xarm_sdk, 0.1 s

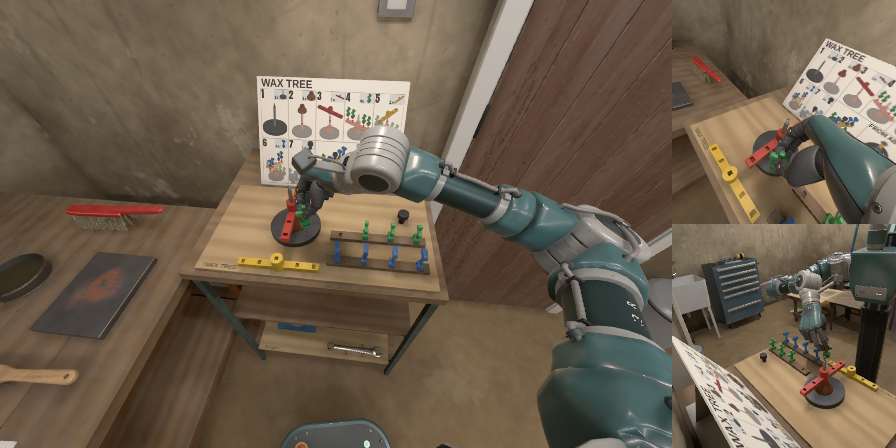R 501 26 1002, -7 38 -92, 95 31 5, 3, tips 15 39 123, 23 57 125, 6 56 124, -11 42 56, -22 42 51. Camera 132 -9 1374, 66 -5 -75, -8 -100 0
arm.set_servo_cartesian([501.0, 26.3, 1002.4, 177.0, -22.5, 108.9])
arm.set_gripper_position(25)
arm.move_thumb(15.2, 38.7, 123.1)
arm.move_index(23.4, 57.0, 124.5)
arm.move_middle(6.2, 56.1, 124.4)
arm.move_ring(-10.5, 42.3, 56.1)
arm.move_little(-22.0, 42.2, 51.2)

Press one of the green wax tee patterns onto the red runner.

arm.set_servo_cartesian([496.3, 39.8, 1007.0, 177.2, -22.3, 98.9])
arm.set_gripper_position(0)
arm.move_thumb(17.1, 55.6, 116.3)
arm.move_index(22.2, 50.1, 122.3)
arm.move_middle(5.6, 47.7, 120.3)
arm.move_ring(-10.3, 42.1, 56.1)
arm.move_little(-21.4, 41.7, 51.4)
